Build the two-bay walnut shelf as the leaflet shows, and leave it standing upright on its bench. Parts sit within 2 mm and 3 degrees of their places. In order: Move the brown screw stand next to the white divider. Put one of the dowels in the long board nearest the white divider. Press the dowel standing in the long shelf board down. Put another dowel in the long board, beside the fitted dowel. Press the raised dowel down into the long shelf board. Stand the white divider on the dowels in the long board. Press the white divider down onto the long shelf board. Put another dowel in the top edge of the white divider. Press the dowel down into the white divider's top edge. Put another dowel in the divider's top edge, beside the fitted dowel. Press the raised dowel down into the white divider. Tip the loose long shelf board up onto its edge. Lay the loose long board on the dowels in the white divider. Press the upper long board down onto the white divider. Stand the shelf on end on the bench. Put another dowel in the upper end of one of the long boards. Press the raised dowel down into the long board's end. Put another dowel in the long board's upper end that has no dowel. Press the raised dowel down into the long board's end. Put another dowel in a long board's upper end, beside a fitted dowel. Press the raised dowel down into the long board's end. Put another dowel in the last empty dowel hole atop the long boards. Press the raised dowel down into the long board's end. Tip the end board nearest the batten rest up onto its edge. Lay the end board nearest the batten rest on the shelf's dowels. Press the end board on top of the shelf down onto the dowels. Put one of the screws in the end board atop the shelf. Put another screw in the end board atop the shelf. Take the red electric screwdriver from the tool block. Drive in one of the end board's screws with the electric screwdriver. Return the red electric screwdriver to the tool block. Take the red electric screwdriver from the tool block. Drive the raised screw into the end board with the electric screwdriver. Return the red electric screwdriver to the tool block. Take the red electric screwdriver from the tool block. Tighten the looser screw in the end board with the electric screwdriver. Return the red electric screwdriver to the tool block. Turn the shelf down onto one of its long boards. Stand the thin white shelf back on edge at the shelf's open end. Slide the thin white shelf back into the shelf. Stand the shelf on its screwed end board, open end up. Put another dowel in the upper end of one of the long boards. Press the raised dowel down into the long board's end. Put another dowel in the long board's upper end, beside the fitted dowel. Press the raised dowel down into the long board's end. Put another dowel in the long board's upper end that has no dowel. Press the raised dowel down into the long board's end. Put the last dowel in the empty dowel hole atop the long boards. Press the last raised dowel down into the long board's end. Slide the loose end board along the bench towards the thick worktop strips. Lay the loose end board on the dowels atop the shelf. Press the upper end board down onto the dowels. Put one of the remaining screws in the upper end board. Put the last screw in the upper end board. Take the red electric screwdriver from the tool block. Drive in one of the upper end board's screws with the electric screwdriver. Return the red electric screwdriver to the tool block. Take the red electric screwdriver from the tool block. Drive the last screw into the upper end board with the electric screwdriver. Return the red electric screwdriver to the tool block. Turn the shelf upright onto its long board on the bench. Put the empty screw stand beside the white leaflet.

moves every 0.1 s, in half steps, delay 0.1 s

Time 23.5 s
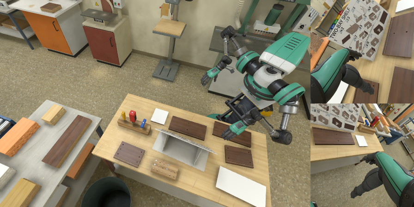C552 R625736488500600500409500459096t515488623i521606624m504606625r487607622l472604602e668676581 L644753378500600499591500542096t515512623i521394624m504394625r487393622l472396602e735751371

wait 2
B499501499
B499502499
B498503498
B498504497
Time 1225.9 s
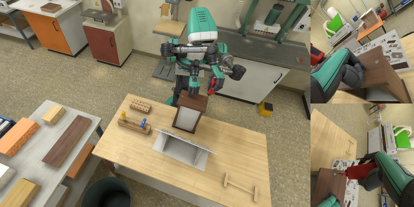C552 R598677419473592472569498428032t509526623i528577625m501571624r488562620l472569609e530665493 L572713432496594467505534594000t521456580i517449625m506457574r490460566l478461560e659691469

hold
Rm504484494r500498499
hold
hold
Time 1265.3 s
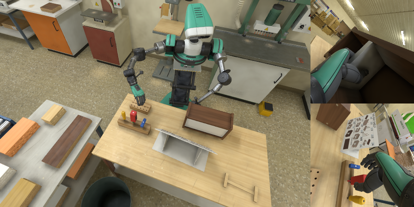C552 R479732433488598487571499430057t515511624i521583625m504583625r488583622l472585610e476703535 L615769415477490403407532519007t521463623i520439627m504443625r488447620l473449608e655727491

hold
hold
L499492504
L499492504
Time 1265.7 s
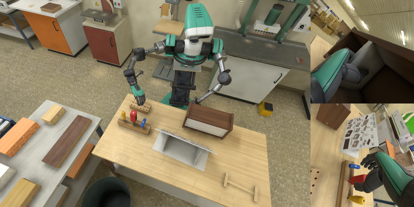C552 R479732433488598487571499430057t515511624i521583625m504583625r488583622l472585610e476703535 L615769415477491403407532519007t521463623i520439627m504443625r488447620l473449608e655727491

hold
hold
hold
hold
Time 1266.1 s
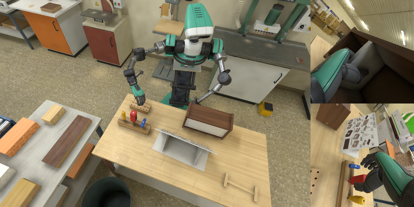C552 R479732433488598487571499430057t515511624i521583625m504583625r488583622l472585610e476703535 L615769415477491403407532519007t521463623i520439627m504443625r488447620l473449608e655727491

hold
hold
hold
hold
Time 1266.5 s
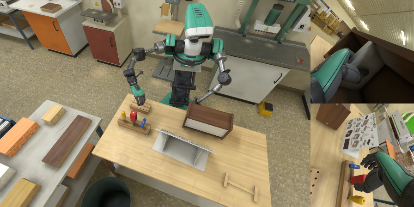C552 R479732433488598487571499430057t515511624i521583625m504583625r488583622l472585610e476703535 L615769415477491403407532519007t521463623i520439627m504443625r488447620l473449608e655727491

hold
hold
L502504502496500503500
L502516502491498505500e492536511
L502522502
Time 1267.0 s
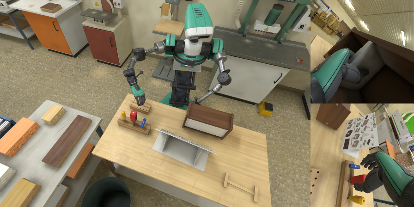C552 R479732433488598487571499430057t515511624i521583625m504583625r488583622l472585610e476703535 L615771415478489403407531518007t521463623i520439627m504443625r488447620l473449608e654730492

L502518502494500503500
L500512502
L499508504
L499502504
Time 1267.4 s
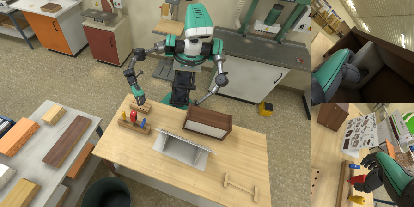C552 R479732433488598487571499430057t515511624i521583625m504583625r488583622l472585610e476703535 L616775414478485404406530517007t521463623i520439627m504443625r488447620l473449608e652735494

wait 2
L499502504t501463479i499528488m500511495
L499500504t500486495i500510497m500504498r500501500
Lt500501500i500499500m500499500r500499500l500499500
L499498504500500500500t500501500m501499500r500499500l500498500
